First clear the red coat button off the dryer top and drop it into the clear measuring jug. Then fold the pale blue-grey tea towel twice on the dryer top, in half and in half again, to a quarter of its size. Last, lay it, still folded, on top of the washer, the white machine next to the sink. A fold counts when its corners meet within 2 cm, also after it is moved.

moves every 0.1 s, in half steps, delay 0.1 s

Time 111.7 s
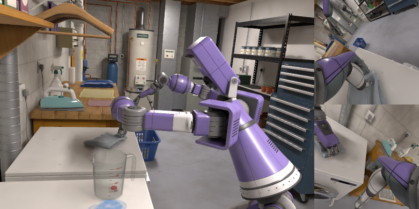C513 R486601650500600500400500507096t515488623i521603625m503607625r487607622e583569654 L461628599482598502479498402030t515475624i521430626m504431625r487430623e483576504

Lt500502500i500498500m500497500
hold
L500500502
L501500504
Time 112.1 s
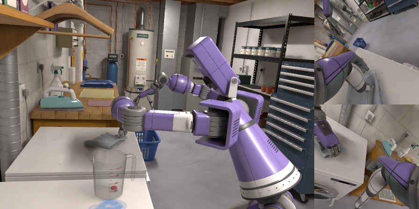C513 R486601650500600500400500507096t515488623i521603625m503607625r487607622e583569654 L461628599482598502479498402041t515481624i521425625m504425625r488425622e483576504

L501500504
L501500504
L501500506
L501500506
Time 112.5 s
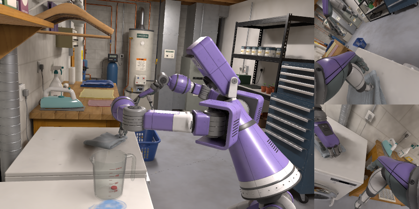C513 R486601650500600500400500507096t515488623i521603625m503607625r487607622e583569654 L461628600482598502479498402040t515481625i521425625m504426625r488425622e483576505

L501484506
L501464506
L499452504500496500500
L496454501500490498500
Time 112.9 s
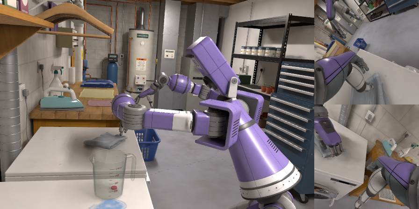C513 R486601650500600500400500507096t515488623i521603625m503607625r487607622e583569654 L461623601482598502480498402040t515481625i521425625m504426625r488425622e483575506

L489466496502480498500e501472494
L486484491501474496500
L483492487501470496500
L481494488503468495500
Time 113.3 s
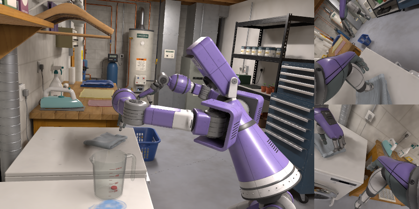C513 R486601650500600500400500507096t515488623i521603625m503607625r487607622e583569654 L459617600484599499495499400040t515481625i521425625m504426625r488425622e483570505

L483496489503470495500
L483494487501470496500
L483494487502470498500
L483494487502470498500
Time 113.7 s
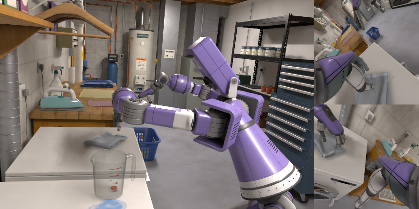C513 R486601650500600500400500507096t515488623i521603625m503607625r487607622e583569654 L455615597487599498518500402040t515481625i521425625m504426625r488425622e483569503

L483496487501470496500
L481494488501470496500
L481494488501470496500
L483494487501468496500e500486498
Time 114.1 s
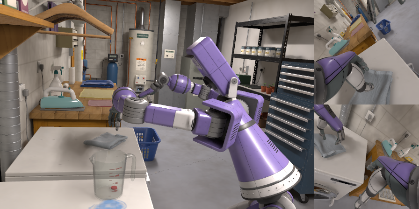C513 R486601650500600500400500507096t515488623i521603625m503607625r487607622e583569654 L452614594491600496539500408040t515481625i521425625m504426625r488425622e483567501

L483494487501468496500e502484500
L483494487501470496500
L483496489502474498500
L486498491502478498500
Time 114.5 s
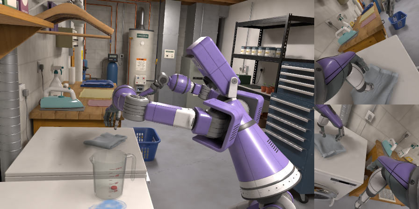C513 R486601650500600500400500507096t515488623i521603625m503607625r487607622e583569654 L448613592495600496559500420040t515481625i521425625m504426625r488425622e484565501

L492498493500486498500
hold
hold
L497498495500482500500
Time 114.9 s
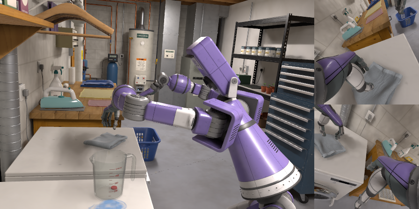C513 R486601650500600500400500507096t515488623i521603625m503607625r487607622e583569654 L447613590497600496566499425040t515481625i521425625m504426625r488425622e484564501

L491498488502460500500
L488498482502442500500
L487496478500430500500e503482524
L487496478500426500500e505478532
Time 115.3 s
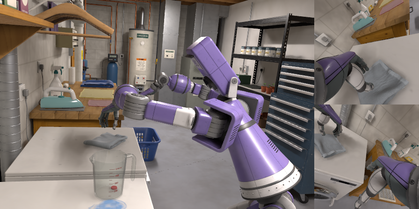C513 R486601650500600500400500507096t515488623i521603625m503607625r487607622e583569654 L445612587499600496587499450040t515481625i521425625m504426625r488425622e484563502

L485498477502426502500
L485500477500426502500
L484502475500422500500
L487508476500424500500
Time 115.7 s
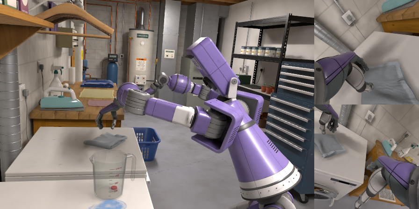C513 R486601650500600500400500507096t515488623i521603625m503607625r487607622e583569654 L442612582500600497600500503040t515481625i521425625m504426625r488425622e485560509

L487512476500426502500e507506550
L487514476500426502500e509504553
L487518476500424502500
L487520478500426502500
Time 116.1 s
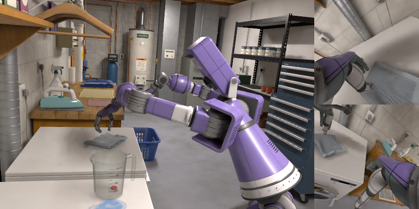C513 R486601650500600500400500507096t515488623i521603625m503607625r487607622e583569654 L439614577501600498583500556040t515481625i521425625m504426625r488425622e486562520

L487518478500428502500
L488514482500440502500
L491510488500456502500
L496506491500476502500
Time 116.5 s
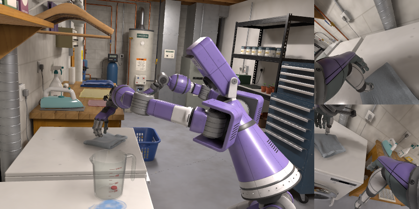C513 R486601650500600500400500507096t515488623i521603625m503607625r487607622e583569654 L436618573501600499547500588040t515481625i521425625m504426625r488425622e489567532

hold
L500500498500500500500
hold
hold
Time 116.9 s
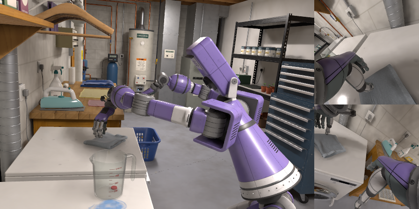C513 R486601650500600500400500507096t515488623i521603625m503607625r487607622e583569654 L436618572500600499541500591040t515481625i521425625m504426625r488425622e490568534

L498528502
L498552502
L498558502
L498546500
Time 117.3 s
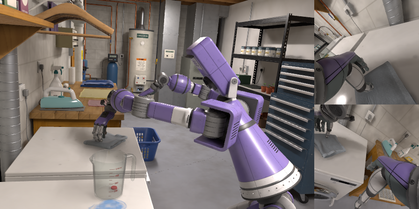C513 R486601650500600500400500507096t515488623i521603625m503607625r487607622e583569654 L436625572501600499541500591040t515481625i521425625m504426625r488425622e490571535

L500536500e501512504
L502528500
L500518500
hold
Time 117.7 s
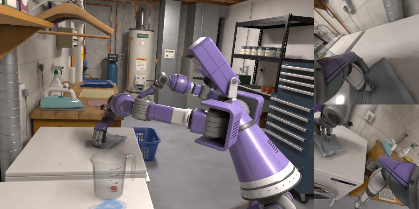C513 R486601650500600500400500507096t515488623i521603625m503607625r487607622e583569654 L436631572500600500541500591040t515480624i521426625m504426625r488425622e490574535

hold
Li499500501
Lt500497500i500502500m500502500r500504500
Lt500495500i500504500m500504500r500506500
Li500505500
Lm500504500r500506500
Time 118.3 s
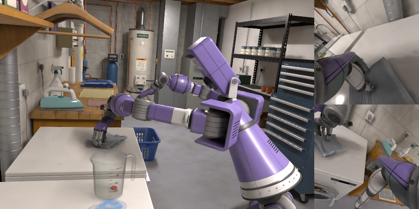C513 R486601650500600500400500507096t515488623i521603625m503607625r487607622e583569654 L436631573500600500541500591038t515480624i521427625m504427625r488428622e490574535

Lt501500500i500505500m500504501r500506500
Li500505500r500506500
Li500505500m500504501r500506499
Li500505500m500505500r500506499
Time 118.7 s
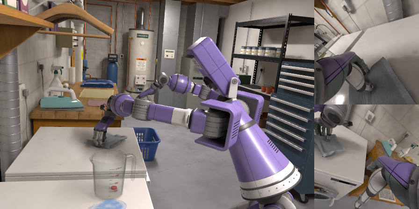C513 R486601650500600500400500507096t515488623i521603625m503607625r487607622e583569654 L436631573500600500541500591033t515481624i521433625m504433625r488434622e490574535

Lt500499500i500506500m500505500r500506500
Li500506500m500505500r500505500
Li500506499m500504500r500505500
Li500506499m500504500r500506500
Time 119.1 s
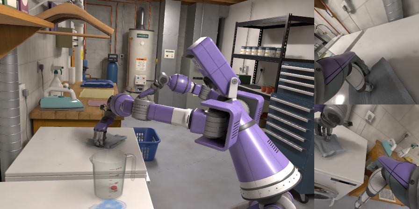C513 R486601650500600500400500507096t515488623i521603625m503607625r487607622e583569654 L436631572500600500541500591027t515481624i521439626m504439625r488441622e490574535

Li500506500m500504501r500506500
L502514500m500504501r500506500
Li500505500m500504500r500506499
Li500507499m500505500r500506499
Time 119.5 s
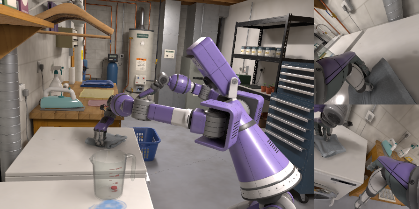C513 R486601650500600500400500507096t515488623i521603625m503607625r487607622e583569654 L436631572500600500541500591022t515481624i521444626m504444625r487447622e490574535

Li500507499m500505500
Li500507498m500505500
Li500506498m500505500
Lt500494500i500503499m500501500
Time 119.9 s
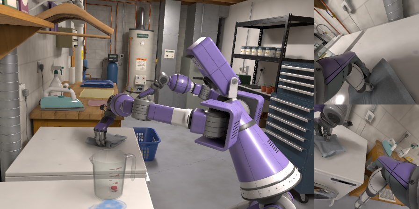C513 R486601650500600500400500507096t515488623i521603625m503607625r487607622e583569654 L436631572500600500541500591018t515482624i521449626m504449626r487452622e489574535

Lt501479496i498510496m501504497
Lt503464490i497518492m501508495
Lt505455483i497524488m501512493
hold
Lt505458483i496524487m501513494
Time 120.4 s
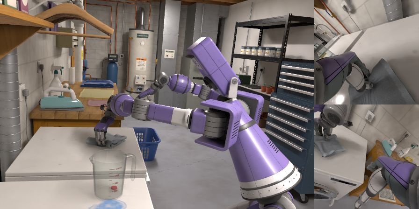C513 R486601650500600500400500507096t515488623i521603625m503607625r487607622e583569654 L436631573500600500541500591011t515476624i521451625m504450625r487452622e490574535

Lm501514494
Lt505458483m501515494
Lt505457482
L499512496t505456482m502513493
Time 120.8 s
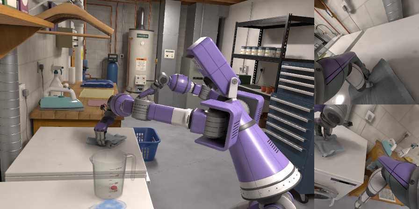C513 R486601650500600500400500507096t515488623i521603625m503607625r487607622e583569654 L436631573500600500541500591009t515475624i522452625m503452626r487452622e490574535

L494498489
L489484478
L485472467
L485466460500498500500t504457481m501514492
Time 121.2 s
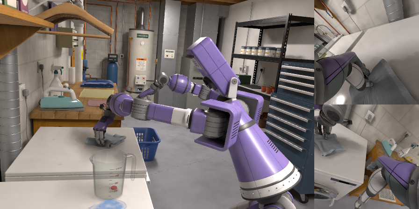C513 R486601650500600500400500507096t515488623i521603625m503607625r487607622e583569654 L435629571501600500541500591008t516474624i522451625m504451626r487452622e489573533

L482472447500494500500t504457481
L477482431500492500500
L474490420500490500500
L473492414500490500500e488486435
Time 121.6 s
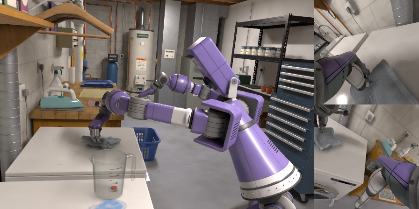C513 R486601650500600500400500507096t515488623i521603625m503607625r487607622e583569654 L431624559500600500538500592008t515474624i522451625m504451627r487452622e486570523

L475494413502490500500
L475496413502490500500
L474496416500490498500
L474494416500490498500
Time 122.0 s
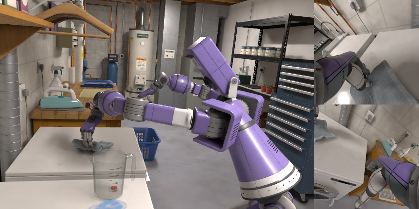C513 R486601650500600500400500507096t515488623i521603625m503607625r487607622e583569654 L426622541501600501531499595008t515474624i522451625m504451627r487452622e483568509

L473494414500488500500
L475496413502488502500
L477496413502490500500
L479496411502490500500t506457481e504494454
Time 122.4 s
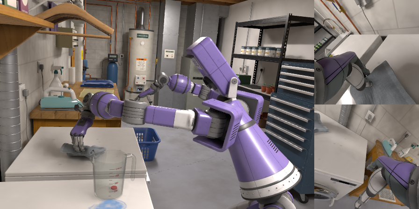C513 R486601650500600500400500507096t515488623i521603625m503607625r487607622e583569654 L420621523501600502523498597008t514474624i522451625m504451627r487452622e483569498

L483496412502488500500e509490455
L486496409502488502500
L492498406504488499500
L495498401504486499500
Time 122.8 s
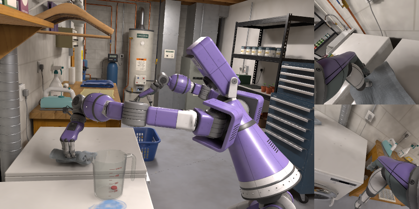C513 R486601650500600500400500507096t515488623i521603625m503607625r487607622e583569654 L416620504501600503516497599008t514474624i522451625m504451627r487452622e485568488

L497498400504486501500
L499498400504488501500
L501498402506488499500
L504498403506488499500
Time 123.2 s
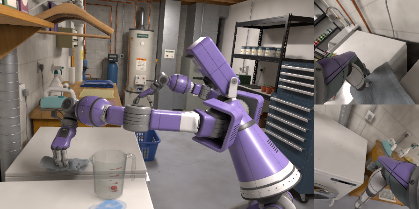C513 R486601650500600500400500507096t515488623i521603625m503607625r487607622e583569654 L416620482500600507506493600007t513474624i522451625m504451627r487452622e488569477

L504502407504492501500
L506504407502494502500
L511506410502494500500
L512506414502496500500
